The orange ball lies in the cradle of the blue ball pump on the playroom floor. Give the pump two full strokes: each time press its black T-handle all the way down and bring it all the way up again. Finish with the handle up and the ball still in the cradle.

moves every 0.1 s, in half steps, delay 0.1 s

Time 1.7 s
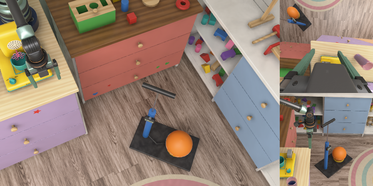C563 R431753385500600500411500455080

hold
R511504498498496499500
R530512500495492496500
R554522500488486493500
R578530502483480490500
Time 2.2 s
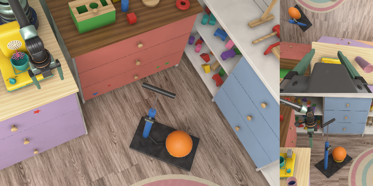C563 R435755385502600497412500452080

R595536505481476489500
R607542509481474486500
R613544516479472485500
R613544521479472485500
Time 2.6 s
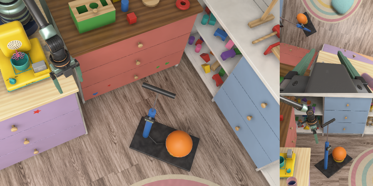C563 R455763386512598485422500437080

R611544527482474484500
R611544532482474484500
R612546537483474483500
R611546542483474483500
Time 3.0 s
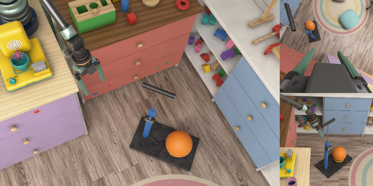C563 R477772391526593476436498424080

R607546547483476483500
R605546550486476482500
R601546555486476482500
R599546558486478482500
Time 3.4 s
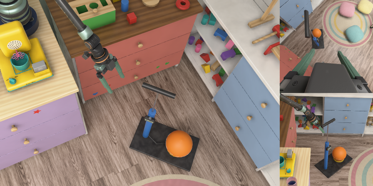C563 R499782400542586472450496414080

R592542558487480483500
R581538555491482486500
R563530546491486488500
R542522534494490491500
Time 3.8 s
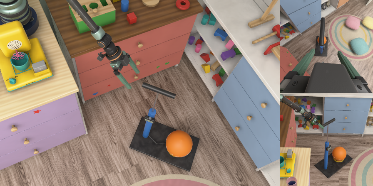C563 R517791411555579472462494408080

R523512519496494495500
R511504508
hold
hold
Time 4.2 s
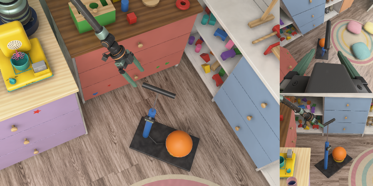C563 R521793414558576472465493407080

R502504501500500500489
R512516494
R525532483499500502477
R531540478
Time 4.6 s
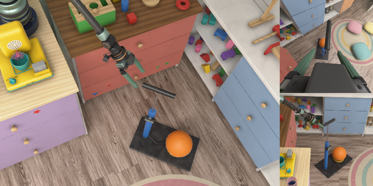C563 R523795414558576472465493407062

R529540481500500500489
R522530487
R516520492
hold
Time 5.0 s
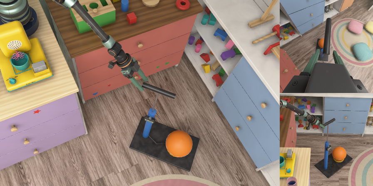C563 R529802410558577472465492407046

R503502500
hold
R500500500500500500460
R500500500500500500460
R500500500500500500460
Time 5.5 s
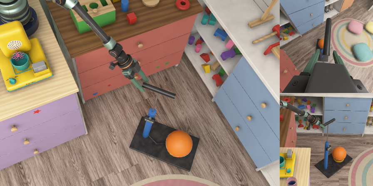C563 R529803410558577472465492407034

R500500500500500500475
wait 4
R500512500
R500528500
R499554502
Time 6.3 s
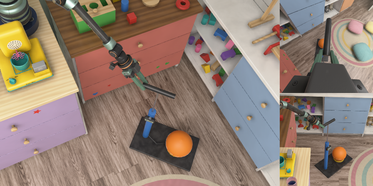C563 R529804410558577472465492407025

R496576502
R485592507
R475598511
R461602519
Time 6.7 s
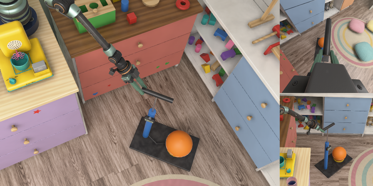C563 R529818410559576472465492407025

R453602523
R448604527
R447606528
R451606526
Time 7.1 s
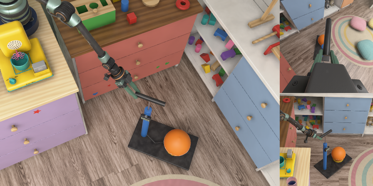C563 R521837413560575471465492407025

R461602523
R474586515
R481572513
R486552509
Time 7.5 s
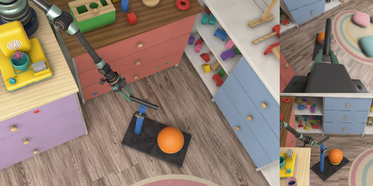C563 R516854416559576471465492407025

R490534507
R492520507
hold
hold
R492498507
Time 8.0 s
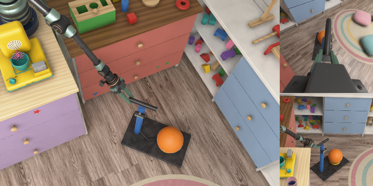C563 R515858416559576471465492407025

R492480507
R496450505
R502422501
R503402502
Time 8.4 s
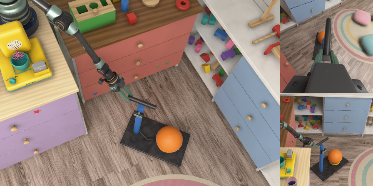C563 R514852417558577472465492407025

R504388501
R504380501
R506376502
R506376502
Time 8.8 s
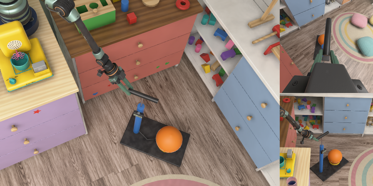C563 R514831417557577472465492407025

R507376500
R507390500
R507410500
R507438500
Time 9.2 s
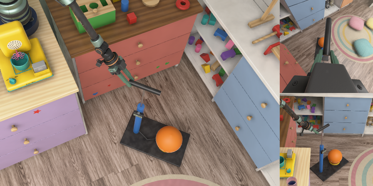C563 R514809417557578472465492407025

R507460500
R507488500
R507512500
R507542500
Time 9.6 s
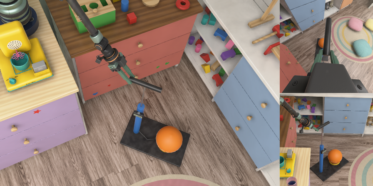C563 R514803417557577472465492407025

R503578502
R502604501
R500618503
R500624503
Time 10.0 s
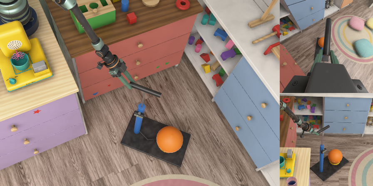C563 R515818417558577472465492407025

R498626503
R498624503
R498622503
R498608503
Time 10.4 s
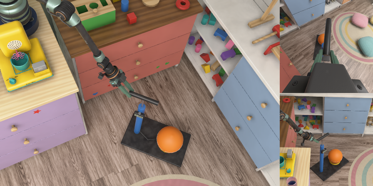C563 R515842417558576472465492407025

R498588503
R496564505
R496540505
R496516505
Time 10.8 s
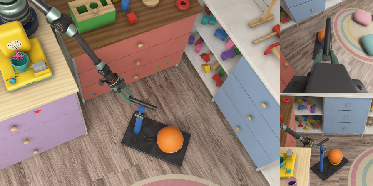C563 R515858417558577472465492407025

R496492505
R499466502
R508436499
R522414491
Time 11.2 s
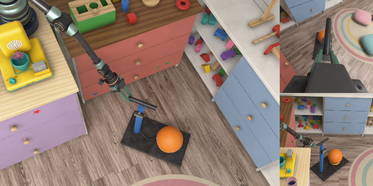C563 R514855417558577472465492407025

R535402486
R544396480
R548396478
R549398477
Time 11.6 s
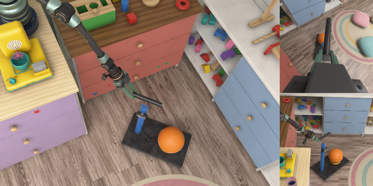C563 R520837414556578473465492407025

R548398478
R540394482
R529392487
R517404490
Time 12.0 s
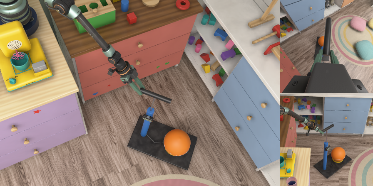C563 R528817411557578473465492407025

R509422494
R502446497
R502466497
hold
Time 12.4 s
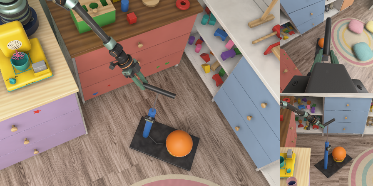C563 R529803410557577472465492407025

R502496497
R501500498
hold
hold
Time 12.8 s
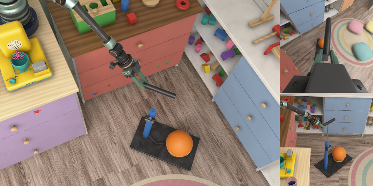C563 R529803410557577472465492407025

R500500497498500499520
hold
hold
hold
R493502502500500500535
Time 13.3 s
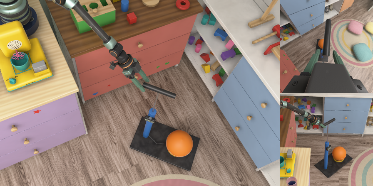C563 R530802410558576472465492407045

R484484508
R473462513
R461442519
R452428522
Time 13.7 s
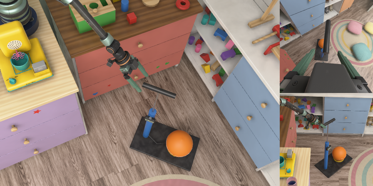C563 R526797412558576472465492407080

R451426523
R457434521
R469452515
R480472510
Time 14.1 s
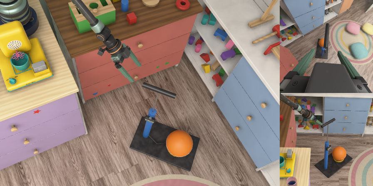C563 R517783416558576472465492407080

R489488505
R497496500
hold
hold
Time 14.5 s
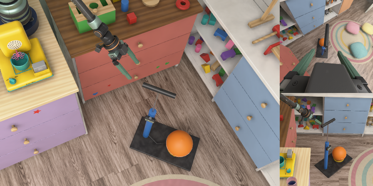C563 R515780417558576472465492407080

hold
hold
hold
hold
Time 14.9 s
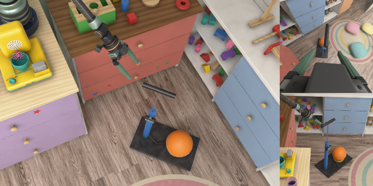C563 R515780417558576472465492407080

hold
hold
hold
hold
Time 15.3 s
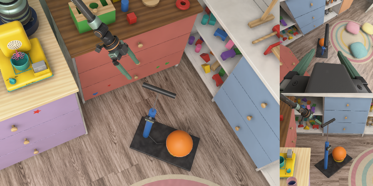C563 R515780417558576472465492407080

done
